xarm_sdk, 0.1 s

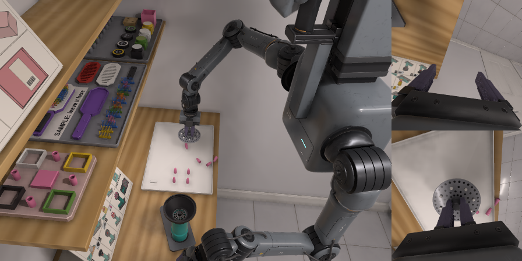R 368 -451 105, 1 -1 -100, -98 21 -1, 19. L 478 301 204, 47 6 -88, -2 100 6, 94. Base. Camera 515 698 1175, -11 -73 -67, -99 12 4
right.set_servo_cartesian([368.0, -451.1, 104.8, -179.5, -0.2, -102.1])
right.set_gripper_position(167)
left.set_servo_cartesian([478.3, 301.3, 203.9, 176.0, 28.4, 179.1])
left.set_gripper_position(850)
base.move(0.0, 0.0, 0.0)

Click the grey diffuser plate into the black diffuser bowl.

right.set_servo_cartesian([378.0, -399.7, 125.8, -179.8, 0.2, -100.1])
right.set_gripper_position(4)
left.set_servo_cartesian([478.4, 301.1, 203.7, 176.1, 28.4, 179.1])
base.move(-0.1, -0.1, 0.0)
